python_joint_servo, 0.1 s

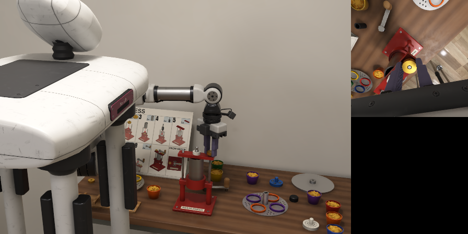R joints -13 101 86 97 78 92 -47, 660 -309 232, 0 0 -100, -61 -79 0, 27. Torso joints 681. Base. Camera -791 -505 874, 92 21 -33, 23 -97 1
arm.servo_j([-0.227, 1.769, 1.505, 1.691, 1.363, 1.611, -0.820])
arm.gripper.move(0.027)
torso.move(0.681)
base.move(0.000, 0.000, 0.000)

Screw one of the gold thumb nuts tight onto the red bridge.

arm.servo_j([-0.226, 1.732, 1.469, 1.693, 1.397, 1.648, -0.322])
arm.gripper.move(0.000)
